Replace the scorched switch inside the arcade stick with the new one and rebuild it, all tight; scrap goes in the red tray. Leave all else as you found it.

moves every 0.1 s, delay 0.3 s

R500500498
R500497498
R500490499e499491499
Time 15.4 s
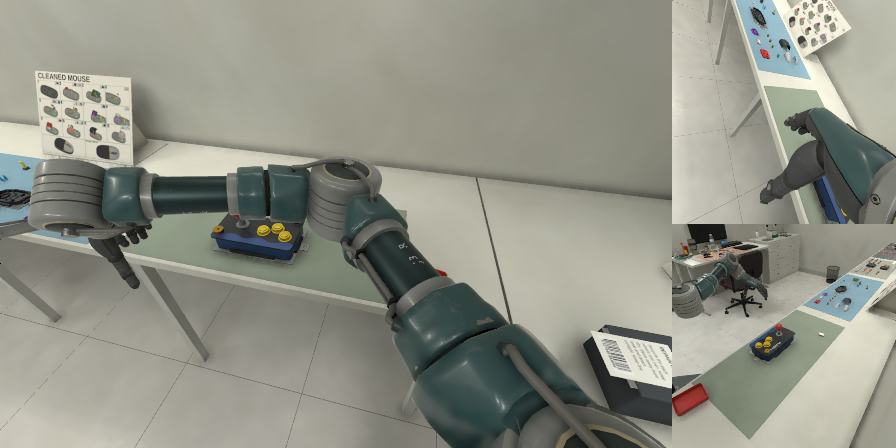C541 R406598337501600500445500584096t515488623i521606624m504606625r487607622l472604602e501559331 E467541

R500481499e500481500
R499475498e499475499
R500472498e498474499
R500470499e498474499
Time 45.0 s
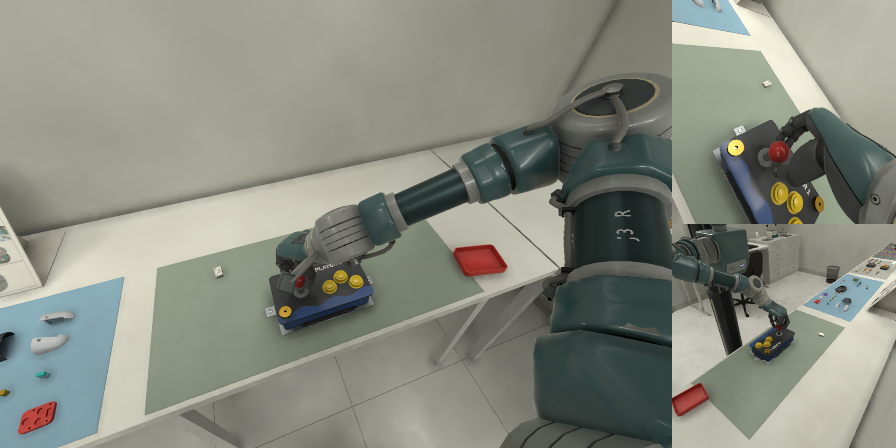C545 R480626332500600500424500564029t514524624i524568626m506567625r490543556l478542550e571539320 E480546

R498500499500561500500t501498500r500499502l501497503
R498500499500562500500r500498506l500499504e440507514
R500500498500563499500r500499504l500499503
R500499498500563499500r500499507l501499505e446499505
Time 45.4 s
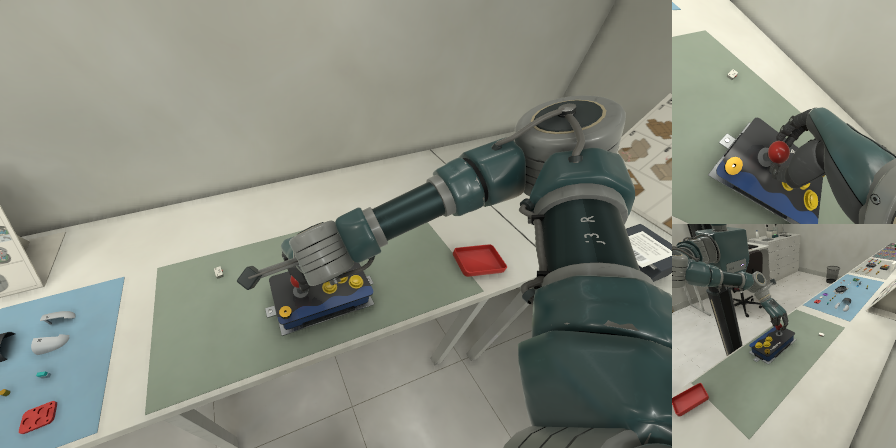C545 R480627333500600499469501595035t515521624i524571626m506570625r490543556l478542551e562546325 E480546

R500499498500562499500m501500500l501499504e450486501
R499498499500562499500r500499503l501500504e454478497
R499499498500562499500r500500502e467489497
R499499499500563499500l500500501e479497498
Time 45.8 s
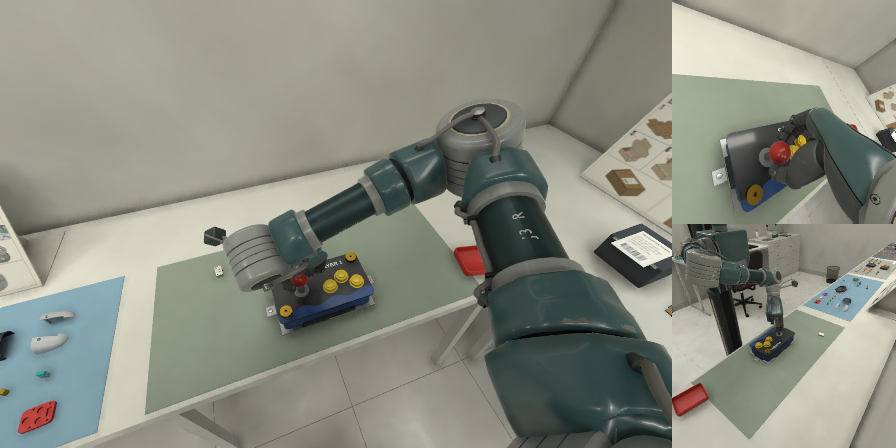C545 R480626333499600499553501585039t515520624i524574626m506573625r490541562l478539556e541548329 E480546

R500499499499562500500e490505500
R500499499499562500500
R500500499500562500500
R500499500500562500500
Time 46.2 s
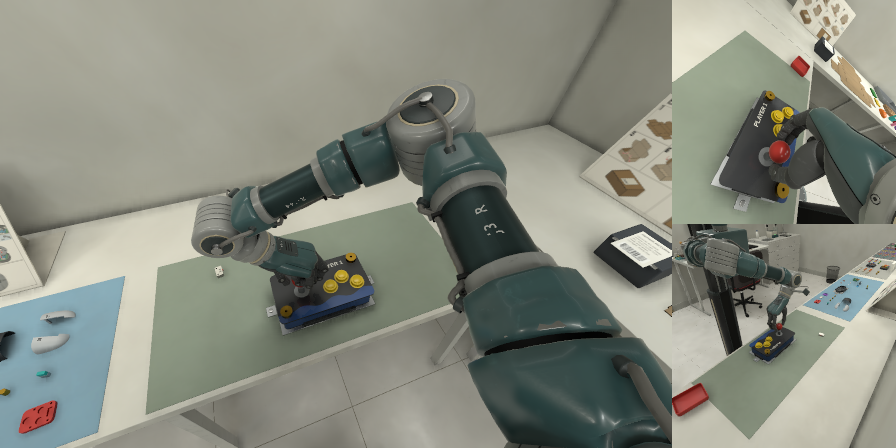C545 R480627333500600500599500513039t515520624i524574626m507573625r491540566l479539559e527543329 E480546

R500500499500561500500e526510502
R500499499500561500500
R500499499500561500500
R500499499500562501500
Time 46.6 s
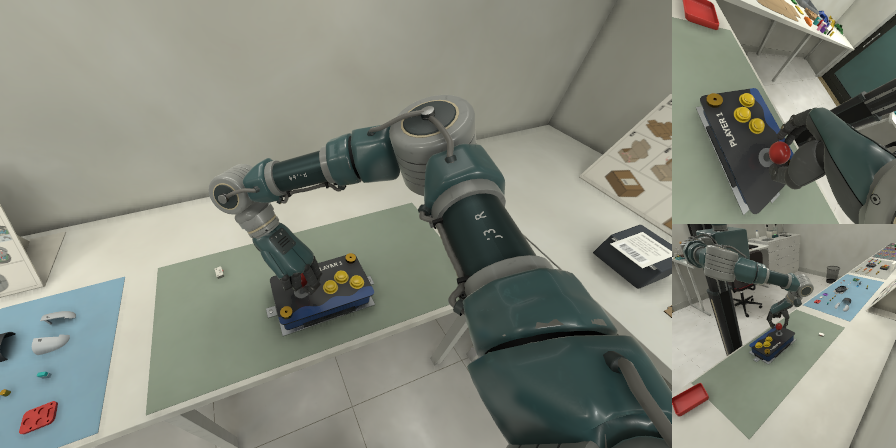C545 R480627333500600500573499431039t515520624i524574626m507573625r491541566l479539559e531549329 E480546

R500500498501562501500
R500499499501562500500
R499499499501561500500
R499500499501559501500t500503500i499496500m500498500
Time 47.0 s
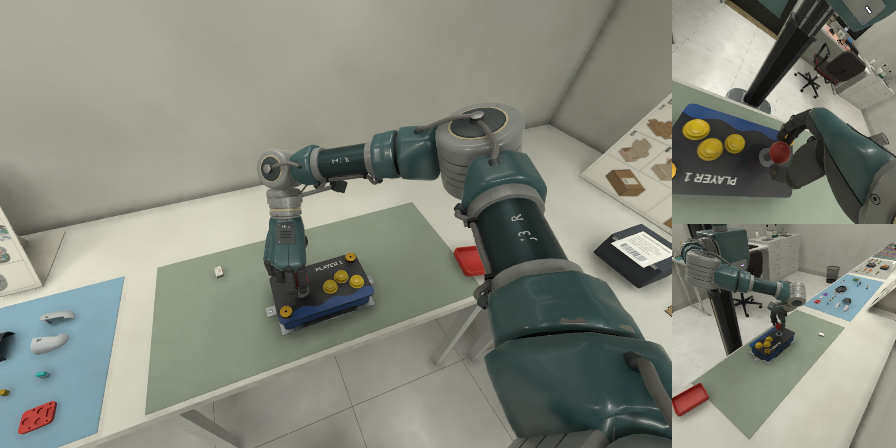C545 R480626333501600499494499400039t515520624i524574626m507573625r491541566l479539559e547550329 E480546

R499499498501550501500t500505500i499494500m500495500
R499499497500539501500t500505500i500494500
R499499498500522501500t500504500i500494500m500495500
Rt499500500i500498500m500499500
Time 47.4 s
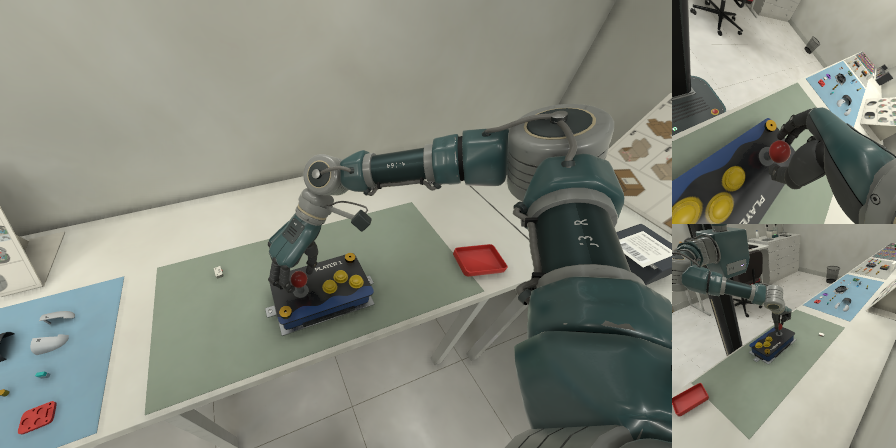C545 R480627333502600500420501440037t515521624i524573626m507573625r491541566l479539559e566547324 E480546

Rt501507499i499497499m499497499r500500499l500500499
Rt501514497i499494498m499494498r500500497l501500497
R500500499501498500500t502518495i499491497m499492497
R499500499501488500500t502516495r499500497l501501497
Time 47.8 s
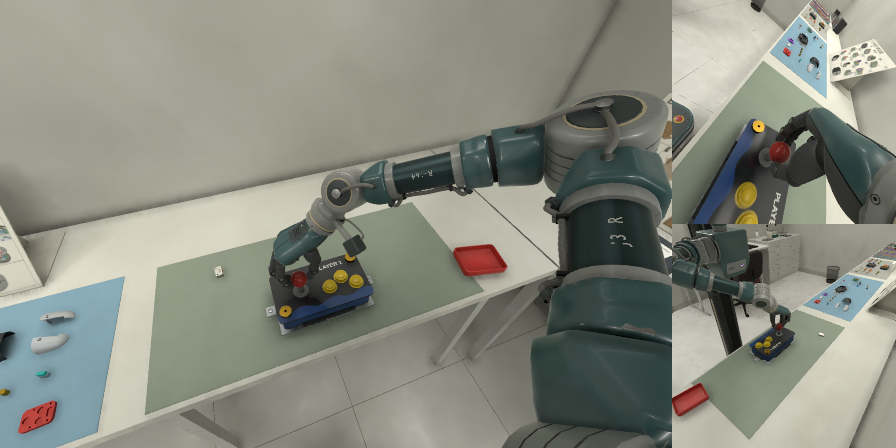C545 R480626333500600499404500472030t515524625i524568626m507569626r491541566l479539559e572543321 E480546

R499499499501475500500t501517495i499490497m500491497r499500497
R499499499500460500500r500500497l500500498
R499499498500449500500r500500497l500500498
R499499498500444500500
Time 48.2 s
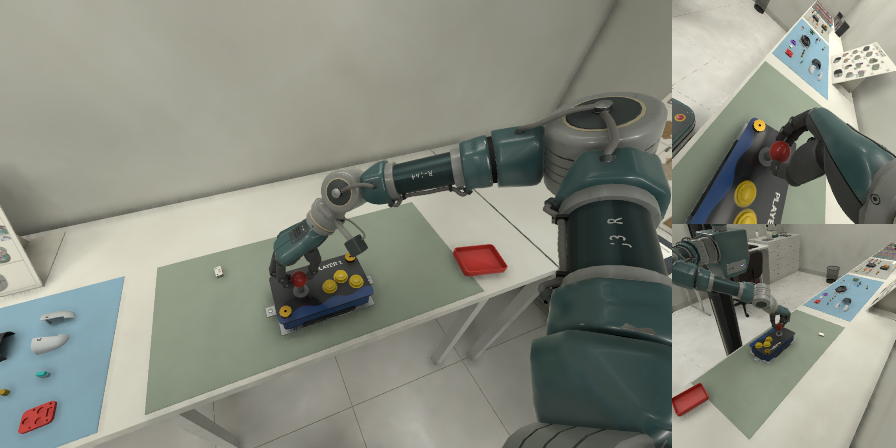C545 R480626333500600500406500466027t516526624i524568625m506568625r490541563l479539556e571544322 E480546

R499499498500443499500i498490498r500501497l500501498e450505514
R499499498500443499500
R499499498500443499500
R500499498500443500500r500501498l500501499
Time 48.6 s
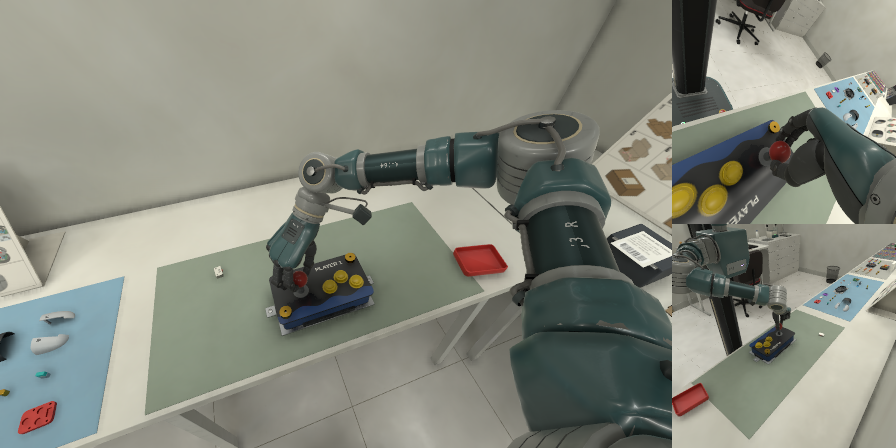C545 R480626333500600500446500416027t516526624i524567625m506568625r490540560l479540554e560551326 E480546

R500499498501443500500
R500499498501443499500e463494500
R500499498501443499500
R500499498501443499500
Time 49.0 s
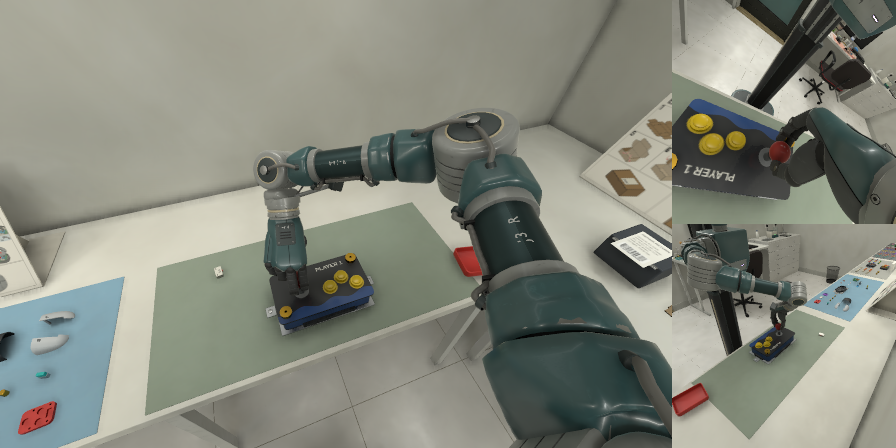C545 R480626333500600499523499403027t516526624i524567626m506568625r490542557l478541552e541551329 E480546

R500499499501443500500e482488498
R500499499501443499500
R500499499501443500500
R500500499501443500500
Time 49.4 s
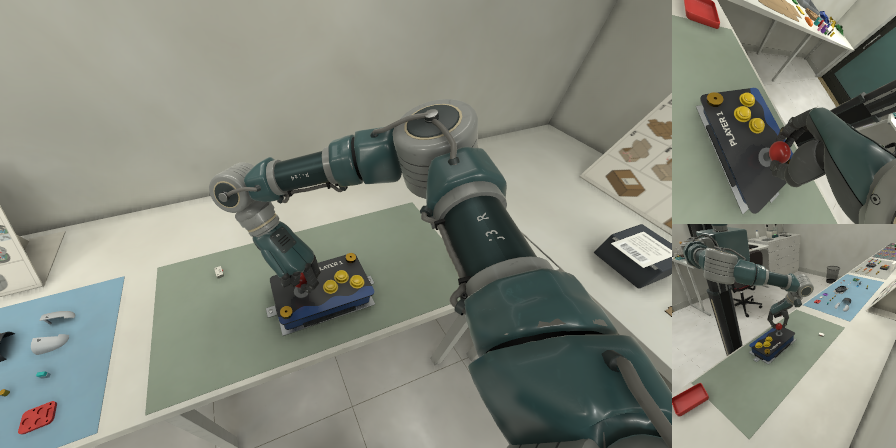C545 R480626333500600499586500449027t516525624i524567626m506567625r490542556l478541551e530549329 E480546

R500499499501444500500e506481497
R499499499501448499500
R499498499500453499500
R500498499500457500500
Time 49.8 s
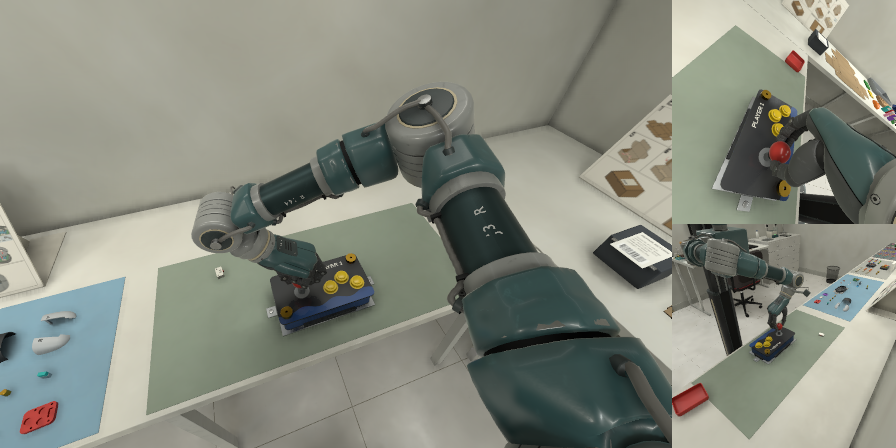C545 R480627333500600499596500527027t516526624i524567626m506568625r490542556l478541551e528543329 E480546

R500498499500459500500
R500498499500465500500
R499499499500473500500
R499499499501485500500
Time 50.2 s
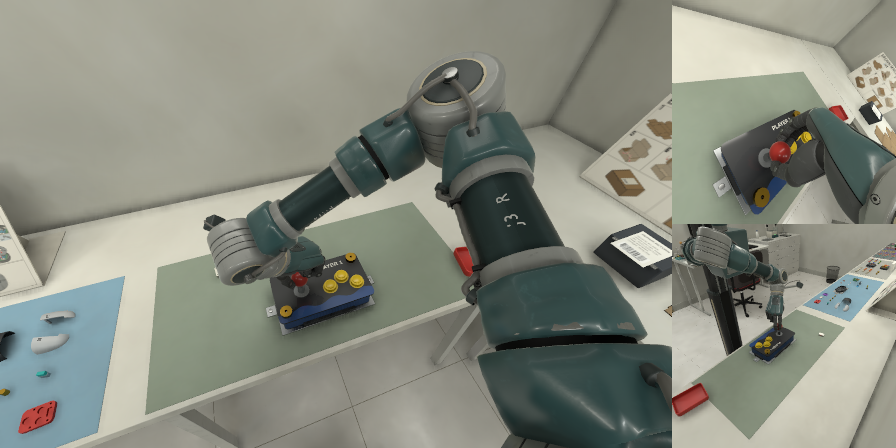C545 R480626333501600500557500582027t515526624i524567626m506568625r490542556l478541551e534536328 E480546

hold
hold
hold
hold
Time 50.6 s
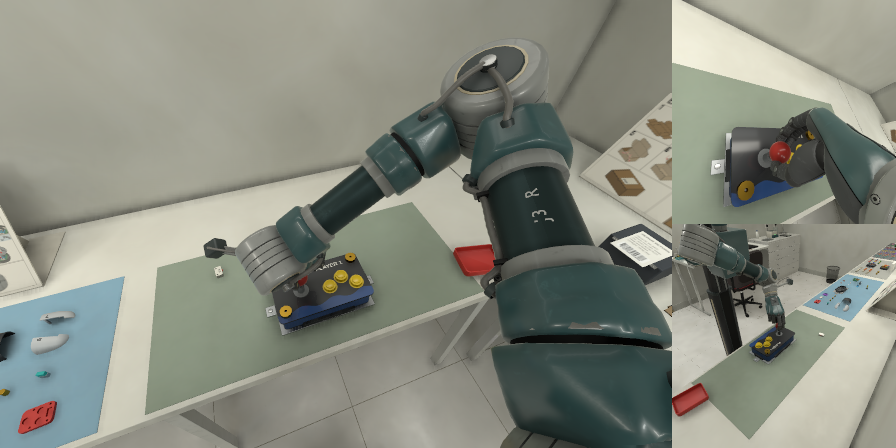C545 R480625333501600500521500598027t515525624i524567626m506568625r490542556l478541551e541533327 E480546

R500495499
R499491501
R497489505500500500500
R495491511
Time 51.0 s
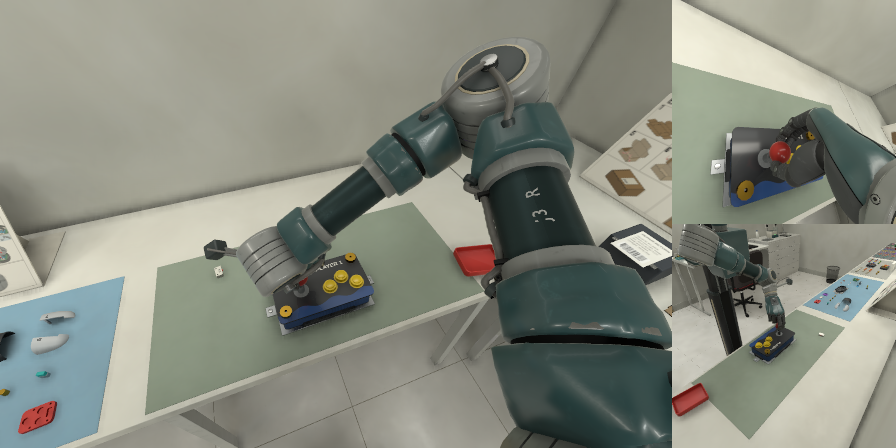C545 R480625333501600500521500598027t515526624i524567626m506568625r490542556l478541551e541533327 E480546

R491496521
R488503529t500517495r499501499l500500499e494502501
R486510536
R485514539
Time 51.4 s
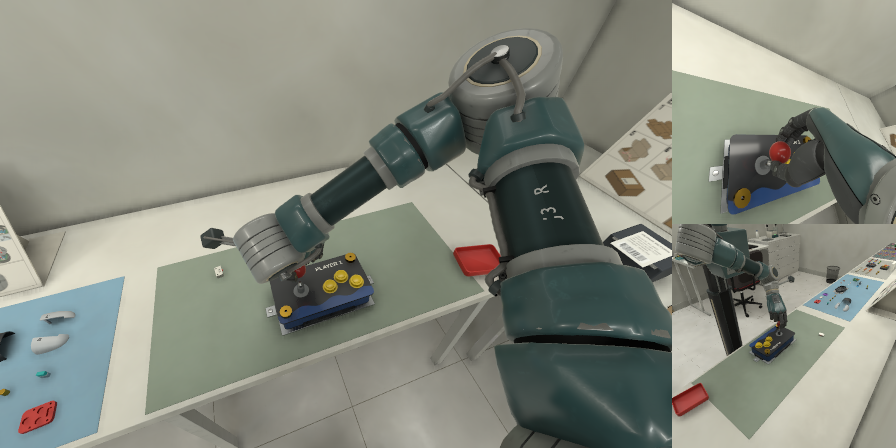C545 R479622336501600500521500598027t515526624i524567626m506568625r490542556l478541551e542531326 E480546

R487520535
R489525528
R491532521e490531506
R493536517e494539506
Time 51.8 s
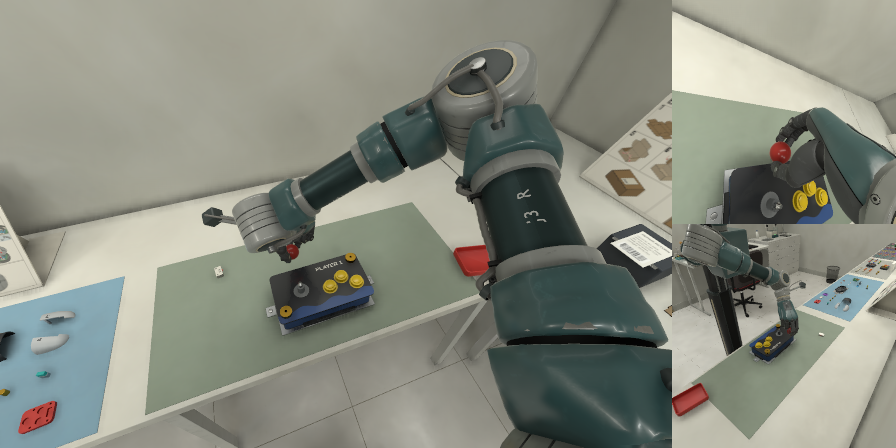C545 R473626352501600500521500598027t514525624i524566626m506568625r490543555l478541551e539534327 E480546

R496534510e494532504
R498526504
R499516500
R499509499
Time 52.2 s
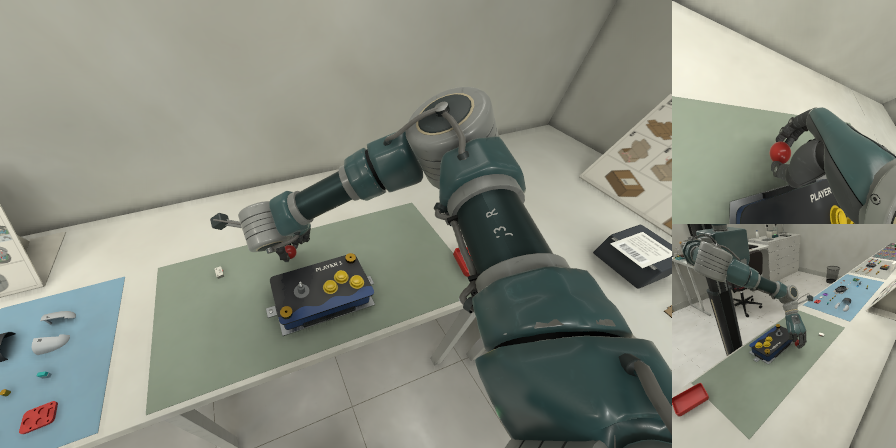C545 R470641361501600500521500598027t514525624i524566626m506568625r490543555l478541551e535546329 E480546

R499503499
R500501499
hold
Rt502518496
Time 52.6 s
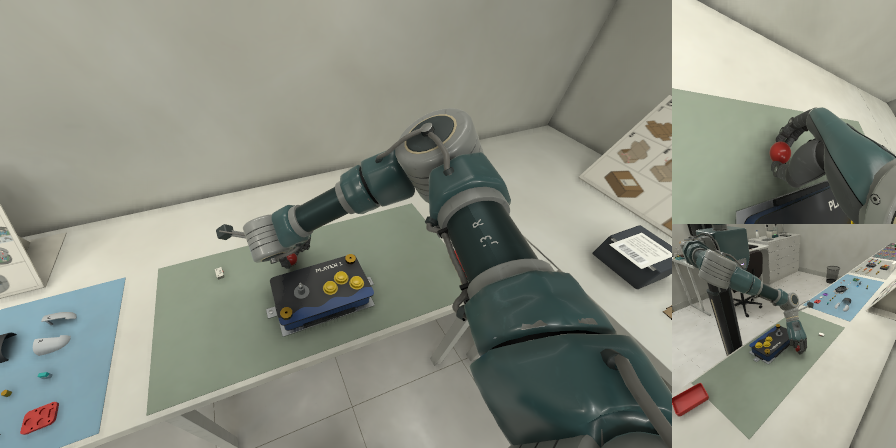C545 R470647361501600500521500598027t514525624i524566626m506568625r490543555l478541551e533552330 E480546

Rt502513497i499493498m500494498
Rt501504499i500498499m500498499
Rt500499500i500501500m500501500
Ri500501500m500501500
Rt500499500i500502500m500502500
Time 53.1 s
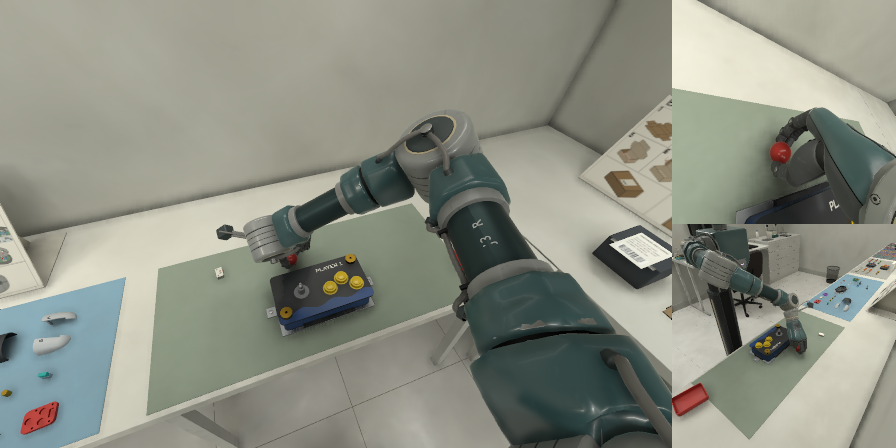C545 R470647361501600500521500598027t514525624i524566626m506568625r490543555l478541551e533553330 E480546

Rt500498500i500502500m500502500
Rt500494500i500507500m500505500r500499501l500499501
R499496499t500492500i500510500m500508500r500499502l501497503
R499492499m500507500r500500505l500499504
R499488499t501497500r500499504l501499503
R500486498r500499507l501500505
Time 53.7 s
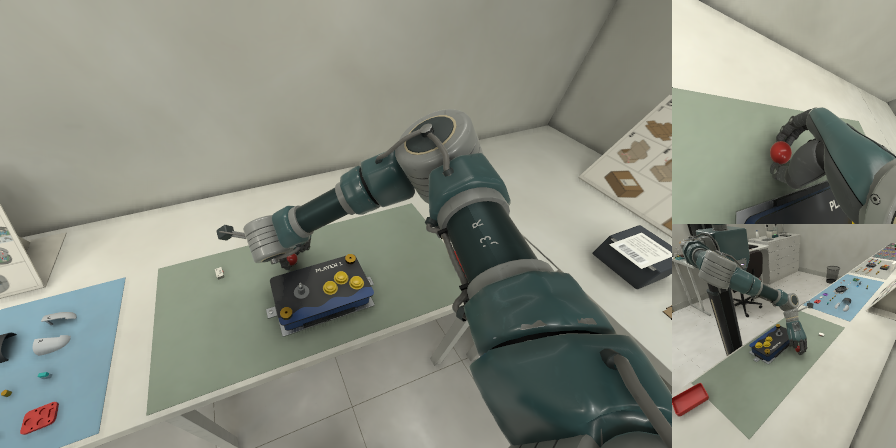C545 R470648361501600500521500598035t514521624i524571626m506572625r490542556l478541551e533553330 E480546

R500482498
R500479497r500499504l501500503
R501478493r500500502l500500502
R503479488t500503500i500497500m500498500r500500501
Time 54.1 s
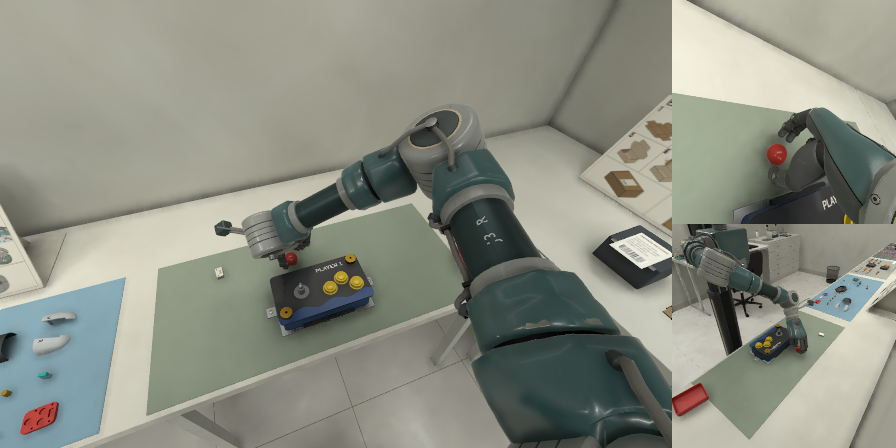C545 R470644361501600500521500598049t515515624i524579625m506578625r490541562l478539556e534550330 E480546

R507480480t500505500i500495500m500495500
R509481472i500495500
R512482463t500504500i500495500m500495500
R513483459t500504500i500495500m500495500
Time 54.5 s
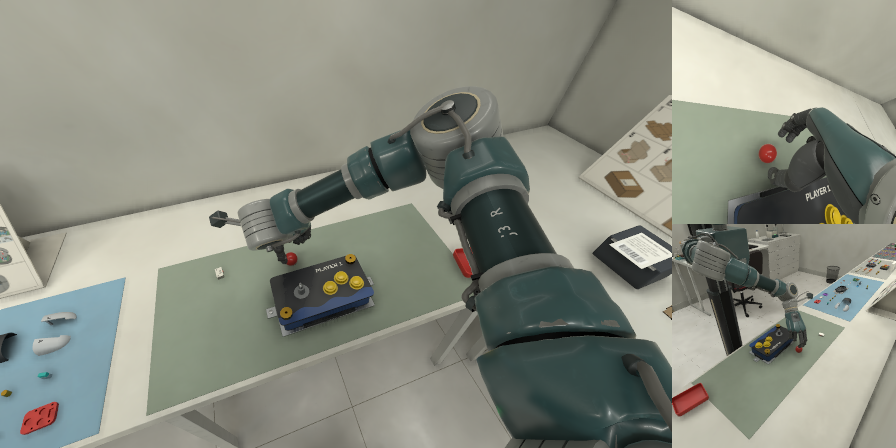C545 R471635359501600500521500598048t515516624i524578625m506578625r490540566l478539559e537545329 E480546

R513488460i500496500m500496500
R512494464t500504500
R510499471i499497500m500498500e503496499
R507500479t500501500i500499500m500499500
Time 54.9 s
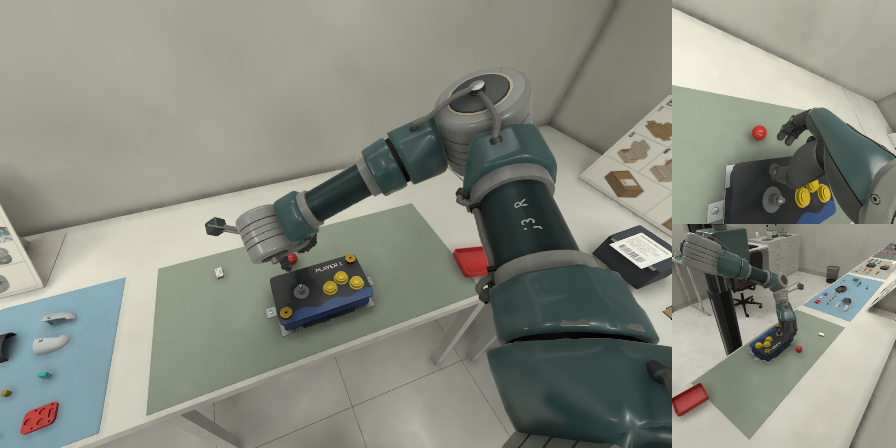C545 R475628346500600501521499598035t515521624i524571625m506571625r490540566l478539559e542539328 E480546

R503501488t500503500i500498500m500498500
Rt499500500i500501500m500501500
R500500498m500501500
Rt500499500
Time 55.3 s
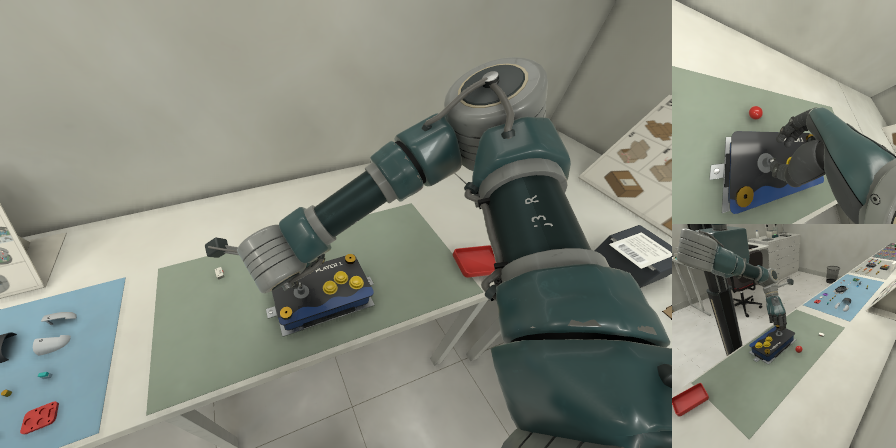C545 R480626334500600500521500598029t515524624i524568625m506568625r490540566l478539559e543538328 E480546

R500501498
R499508498
R499515498499500500500
R499518498
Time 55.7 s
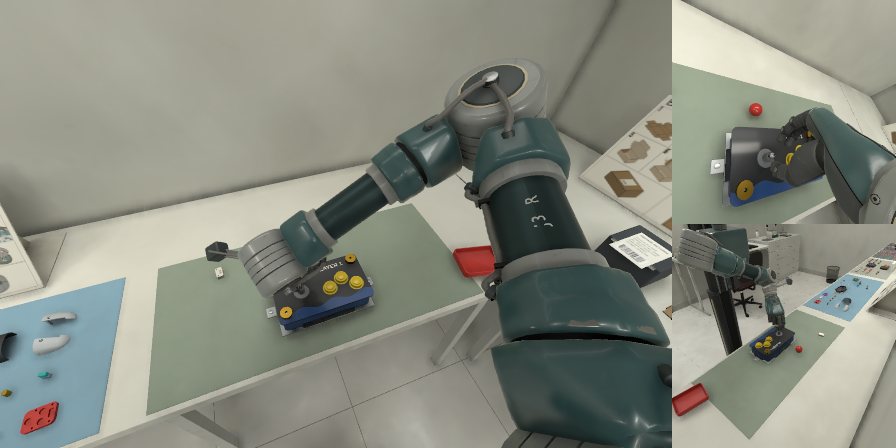C545 R480626333501600500521500598029t515525624i524569626m506569625r490540566l478539559e543538328 E480546

R500517499
R500514498
R499509498t500503500i500497500m500498500
R499505498500499500500t500505500i500495500m500495500
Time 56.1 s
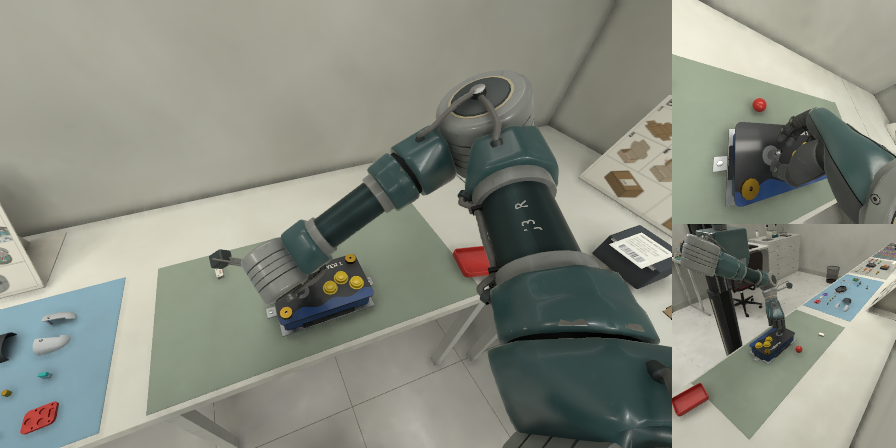C545 R480632332501600499521501598029t515525624i524569626m506569625r490540566l478539559e542541329 E480546

Ri500495500
Rt500504500i500494500m500495500
Rt500504500i500494500m500495500
Rt500504500i500494500m500495500
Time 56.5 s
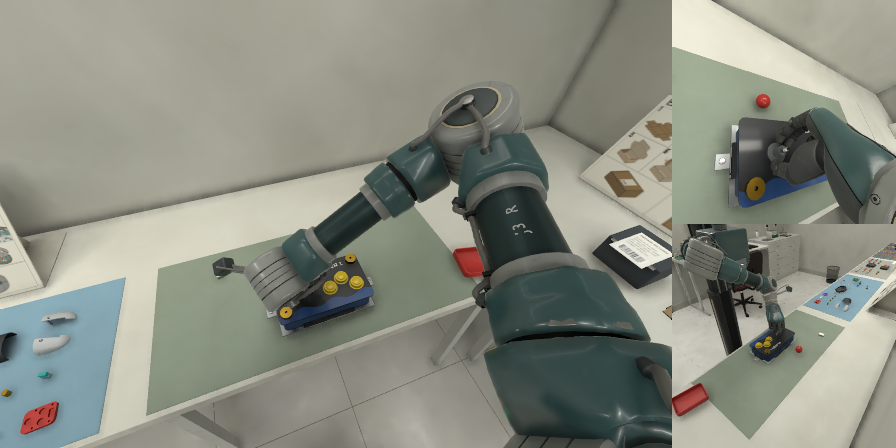C545 R480636332501600499520501598022t515528624i524565626m506566625r490540566l478539559e541544329 E480546

Rt500504500i500494500m500495500
Rt500504500i500499499m500495500
Rt500499500m500495500
Rt500503499i499495499m500499499
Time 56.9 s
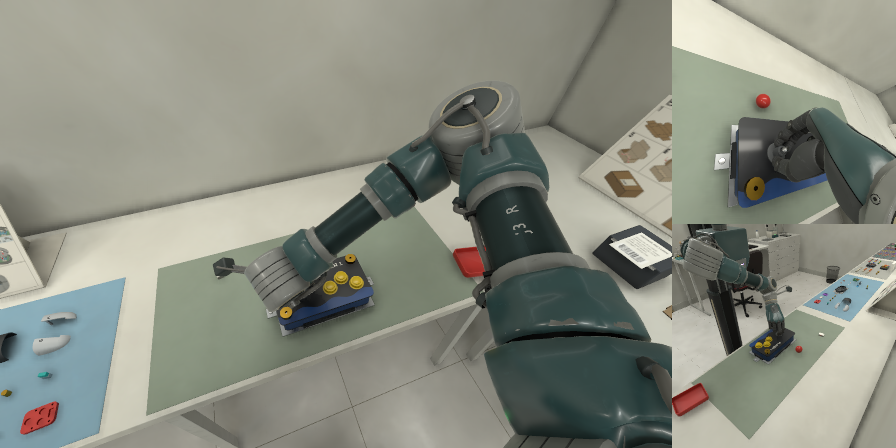C545 R480636332501600499520501598012t515533624i524559626m506560625r490540566l478539559e541544329 E480546

Rt500509497i499492498m500498498r500500498l501500498
R499499499t501511497i499491498m500497498r500500497
R499495499m500496498r500500497l501501497
R500490499r500500497
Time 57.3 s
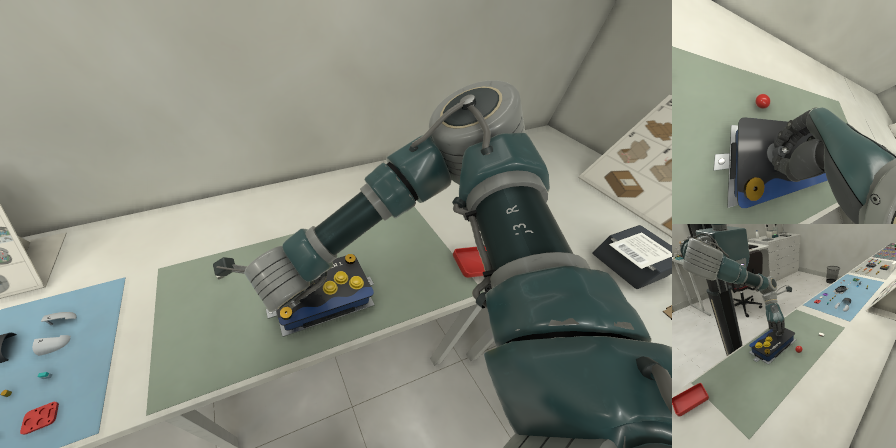C545 R480636332501600499520501598010t515533624i524558626m506558625r490540566l478539559e541544329 E480546

R500482498t501510497i498494498m500495498r500500497l501500498
R499475498r500500497l500500498
R497474498r500500497l500500498
R494479498t501511497i498493498l500500498
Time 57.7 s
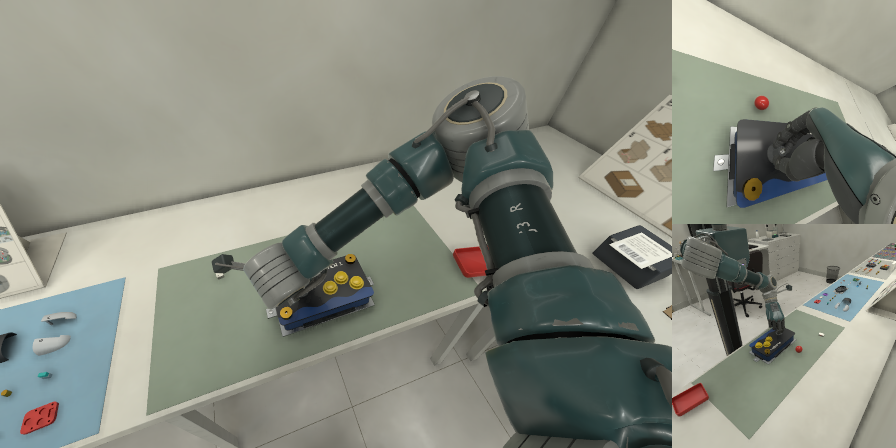C545 R480633332501600499520501598008t515534624i525556626m506558625r490540562l479540556e542543329 E480546

R487487498r500501497l500501498
R480495498t501509497i498494498l500501498
R470503497
R461509496
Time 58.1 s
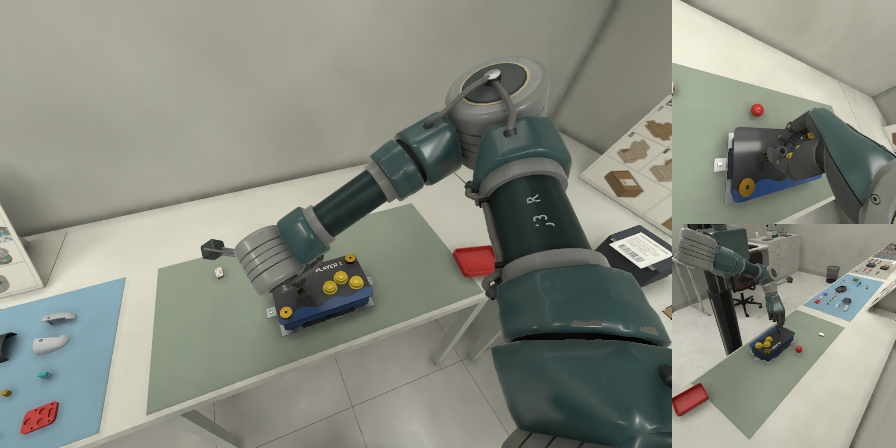C545 R479624332501600499520501598008t515534624i524557626m507557625r490540559l479540553e543537328 E480546

R453514494t502510497i499494498m499496498r500501499l500501499
R450518494
R450521494e451518494
R451522494t501512496i499493497m500496498r500501499
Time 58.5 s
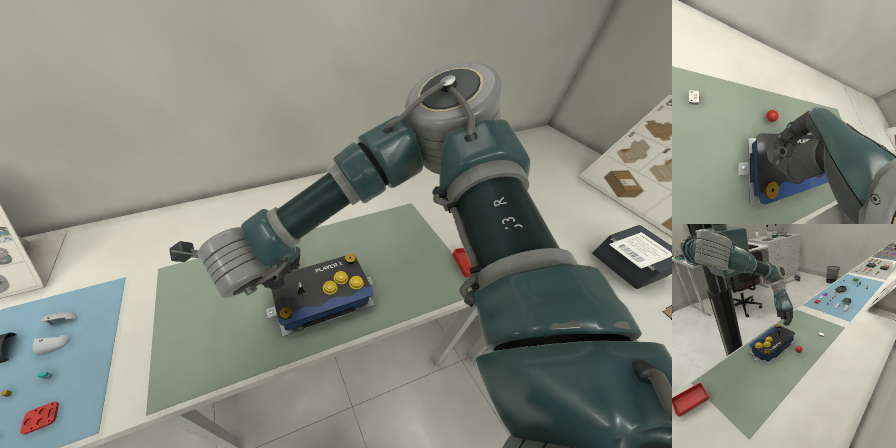C545 R465626331501600499520501598008t515534624i524557626m506557625r490541557l478541552e532539328 E480546

R452522494t502513496
R455522494t502514495i498492497m500495497
R463520495t502514496e469528489
R472519496
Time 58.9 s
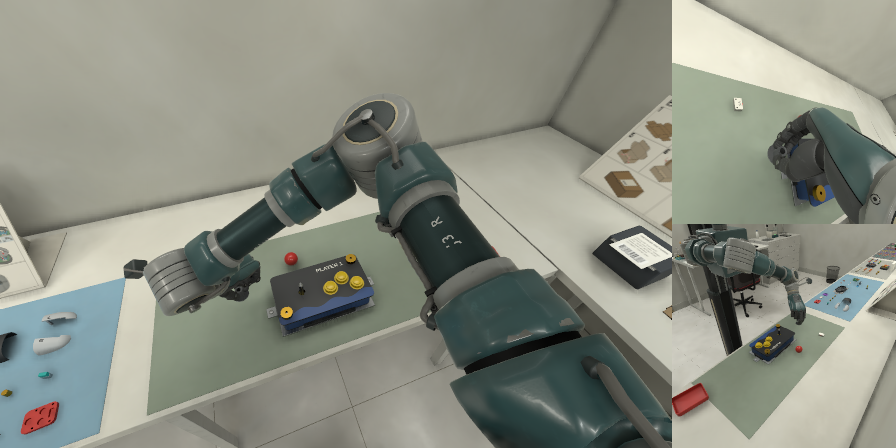C545 R446635329501600499520501598007t515534624i524556626m506557625r490542556l478542551e512546326 E480546

R483518498m500494498e490532494
R491516499e499532497
R498513499e504528499
R499509499e503517499
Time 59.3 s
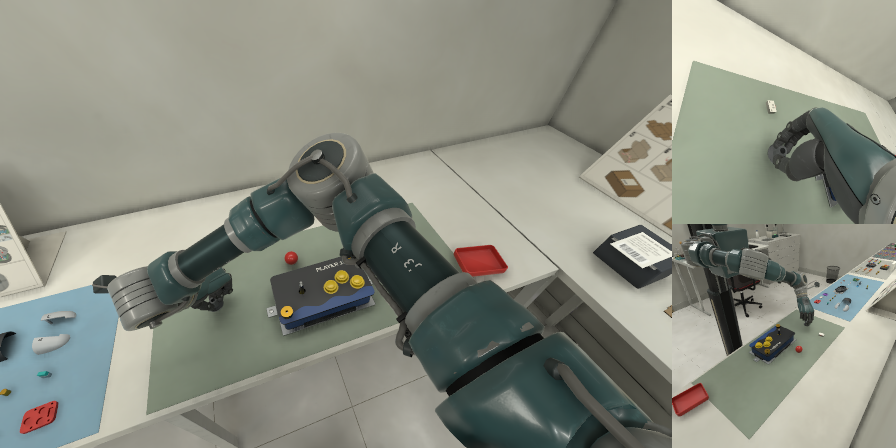C545 R431643328501600499520501598007t515535624i524556626m506557624r490543556l478542551e499556321 E480546

R500504499
Rt501509497i498494498m500496498
hold
hold
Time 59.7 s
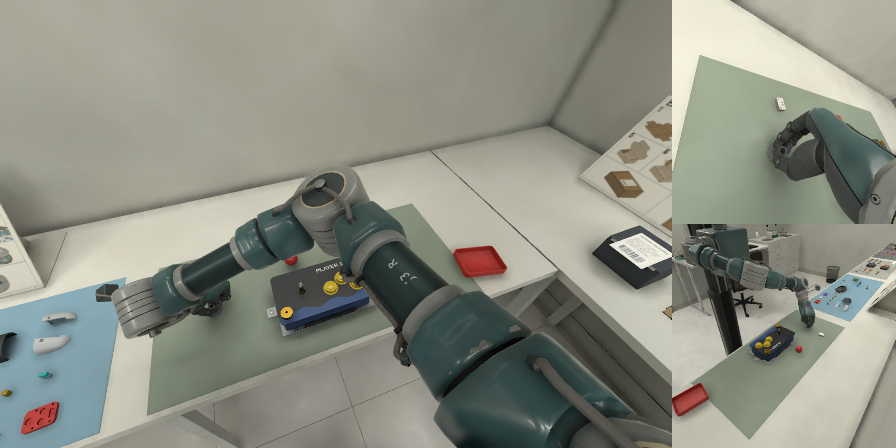C545 R430648328501600499520500598007t515535624i524556626m506557625r490543556l478542551e499567320 E480546

Rt501505499i500497499m500498499
Rt500501500i501500500m500500501e503508500
Rt500499500i500501500m500501500
R500500499t500499500i499502500m500502500e504510500
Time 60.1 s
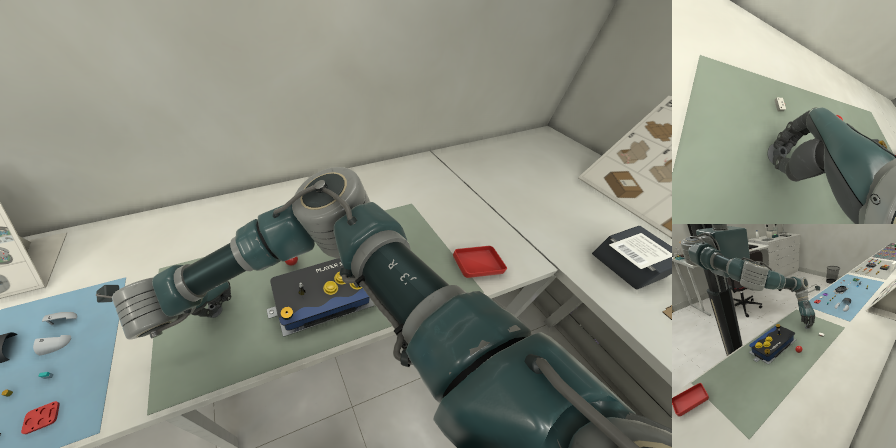C545 R430649328501600499520500598008t515534624i524557626m506557625r490543556l478542551e499568320 E480546

R500495499t500498500i499502500m500503500e505506501
R501489499500501500500t500498500i500503500m500503500e506504502
R501482500500505500500t500492500i500510500m500508500r500500503l500499503
R503479500500509500500t500499500i500504500m500502500r500499504
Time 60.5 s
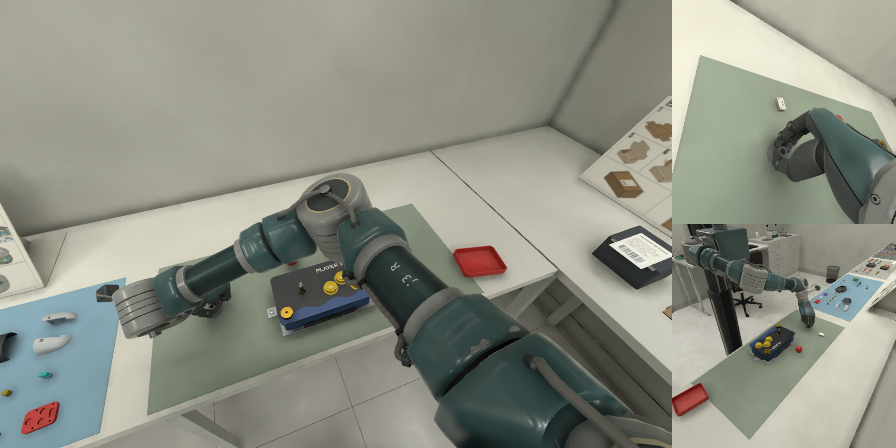C545 R430648328501600499520501598012t515532625i524559626m506559625r490543556l478542551e500570320 E480546

R508479502500516500500t500495500i500506500m500505500r500498507l501498506
R515482504500523500500t500495500i500506500m500506500l500499503
R524486507500533499500r499500503l500500503
R530488509500541499500i500503499r500500502l500500502e498488501
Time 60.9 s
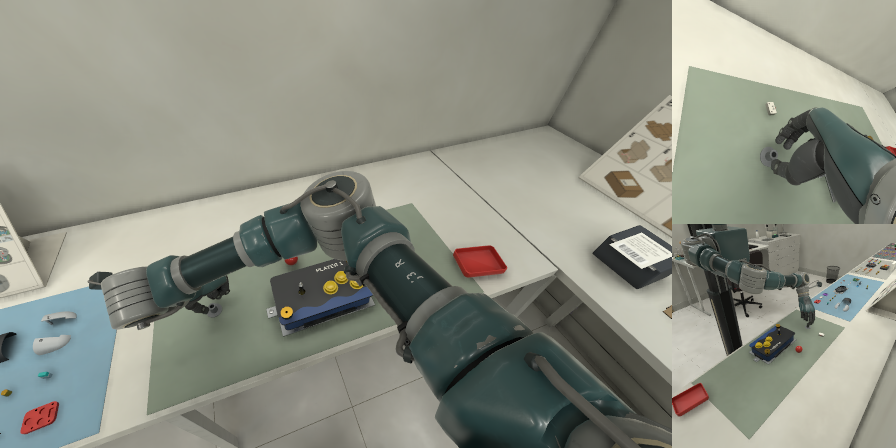C545 R431641328500600499528501596022t515528625i524565626m506564625r490542559l478541554e501569321 E480546

R533490510500548499500r500500502e498474502
R532489510500551500500e496468502
R531490509500553499500r500500501l501500501e499471501
R530491510500554499500e506483503
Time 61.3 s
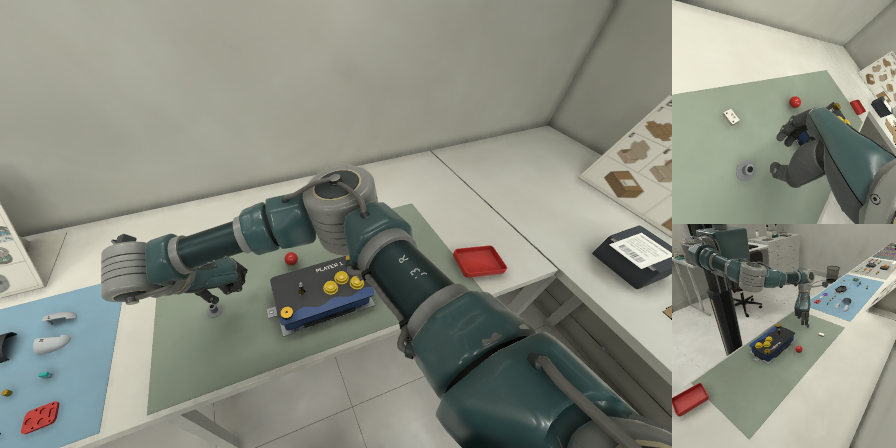C545 R441636331500600499571500571033t515523625i524571625m506571625r490541564l478540558e501568321 E480546

R530493510500554500500e514499507
R530495509499554500500l500499501
R529495509499554500500r500499501e524498509
R528499508499554499500e527499509
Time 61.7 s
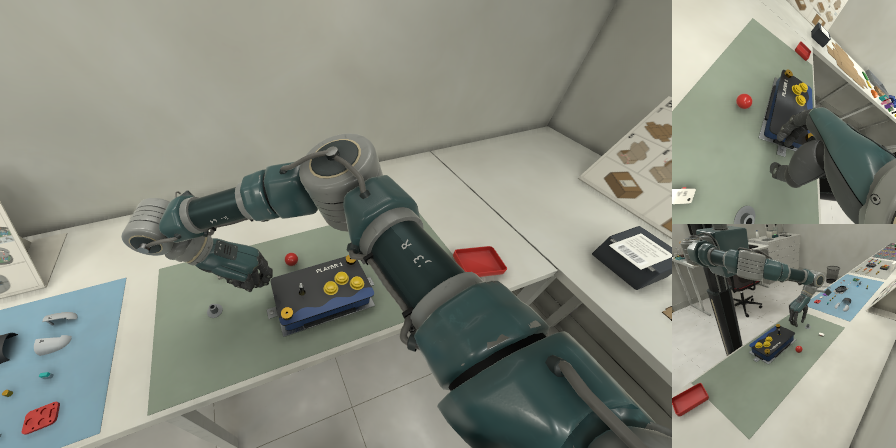C545 R454631336500600500600500504034t515522625i524571625m506571625r490541565l479540559e502556323 E480546

R528498509500554499500
R528501508500553499500
R528499509500553500500
R528500507500553500500
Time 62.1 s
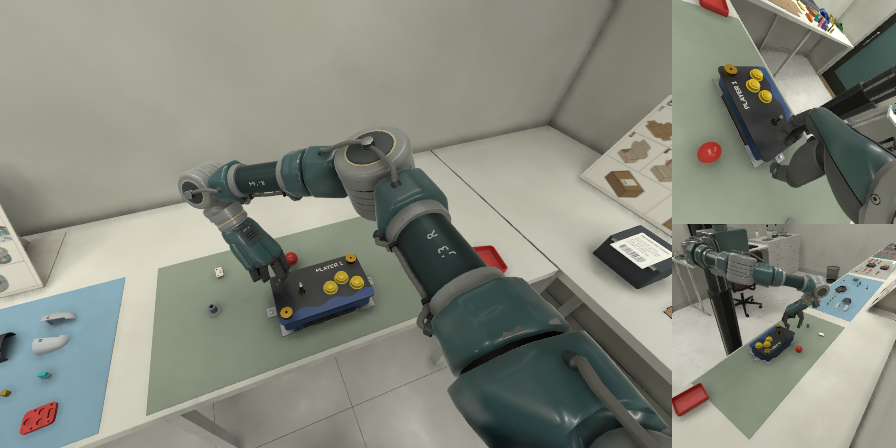C545 R465630340500600499574499433034t515522625i524571625m506571625r490540566l478539560e512555326 E480546

R529499508500554500500
R530499508500554500500
R531500509500553500500
R532500509500553500500
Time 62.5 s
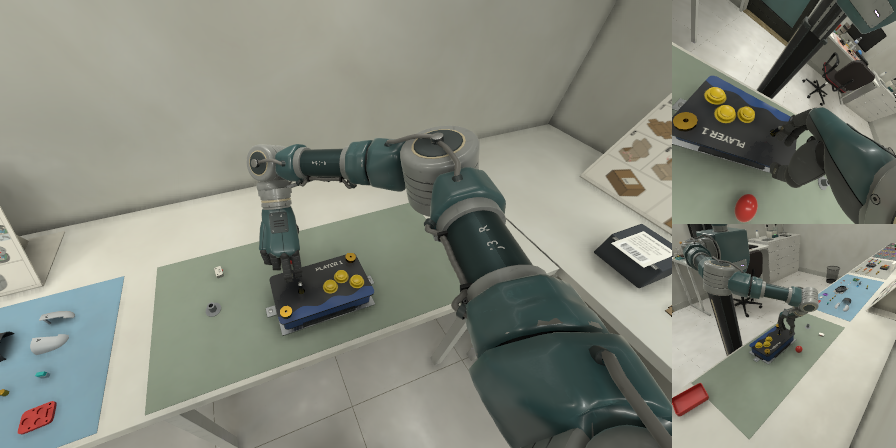C545 R477629343500600499508499400034t515522625i524571625m506571625r490540566l478539560e534557330 E480546

R533500510500553500500
R535500511500553500500
R536501511500548500500
R534501510500541500500
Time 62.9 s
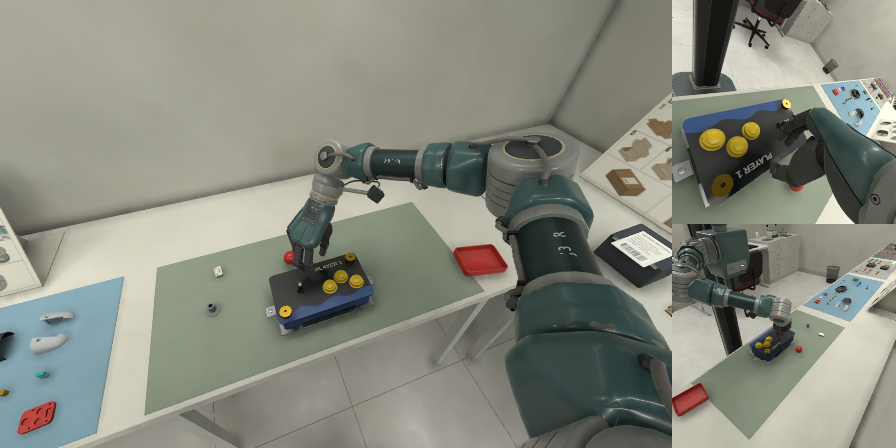C545 R489630347500600499437500423034t515522625i524571625m506571625r490540566l478539560e561557326 E480546

R527501508500530500500
R519500505500520500500
R509500502500510500500
R503500500
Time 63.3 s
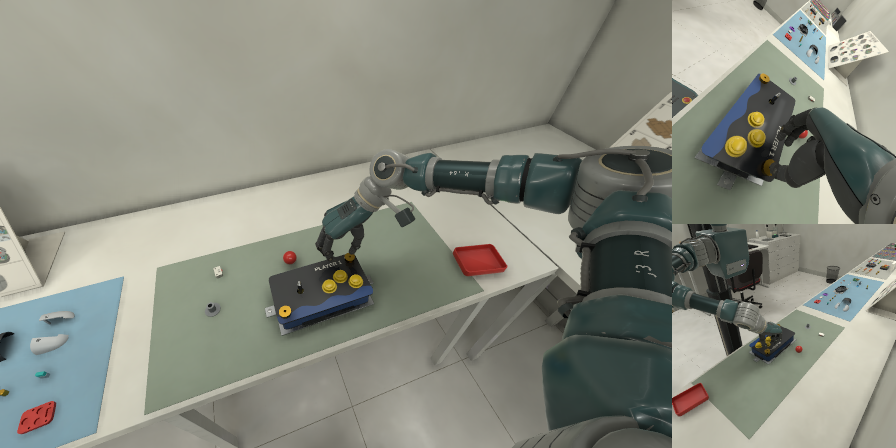C545 R503630352500600499403500476034t515522625i524571625m506571625r490540566l478539560e584555315 E480546

hold
hold
R498505499500499499500
R498511500
R498513500500499499500
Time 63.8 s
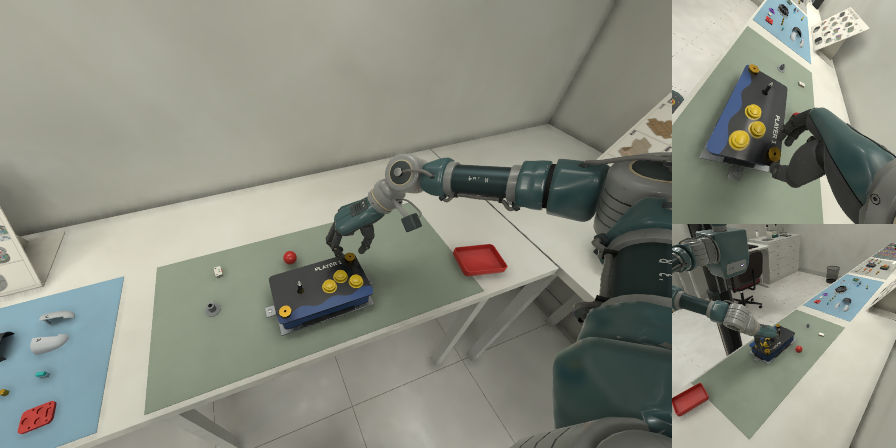C545 R507630353500600499401500489034t515522625i524571625m506571625r490540566l478539560e590555311 E480546

R499511499t500504500i500498500m500497500
Rt500506500i500496500m500495500
Rm500495500
Rt500505500i500496500m500495500
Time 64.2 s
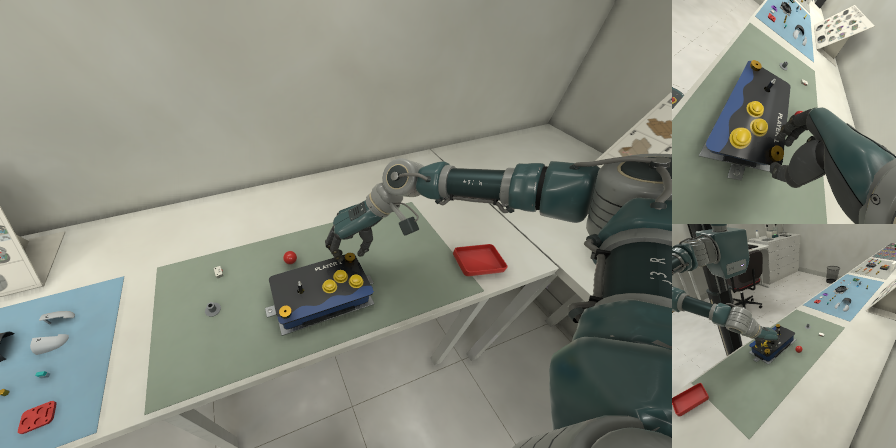C545 R507634354501600499401501488034t515522625i524571625m506571625r490540566l478539560e588556312 E480546

Rt500505500i500496500m500495500
Rt500500499m500495500
Rt500499500i500496501m500499500
Ri500496500
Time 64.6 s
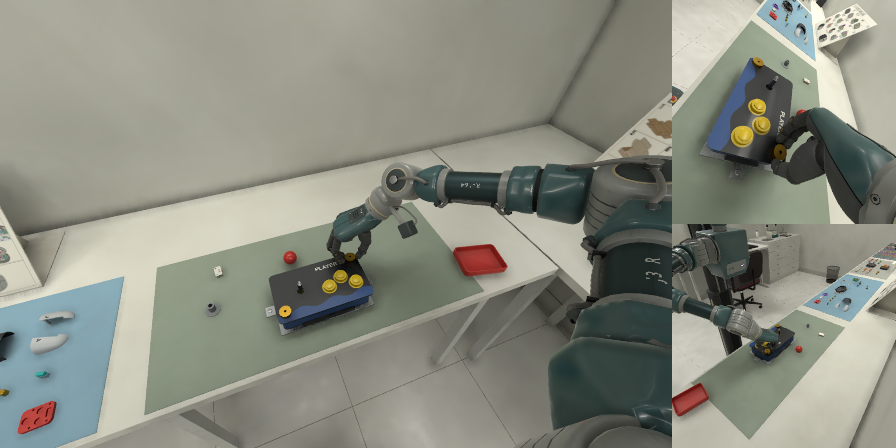C545 R507636354501600499401501488023t515528625i524567625m506565625r490540566l478539560e588557312 E480546

R500500499i500495500
Rt501506499i499497499m500497499
Rt501515496i498493498m500492497r500500498l501501498
R500500499500498500500t502522493i498489496m500489496r500500497
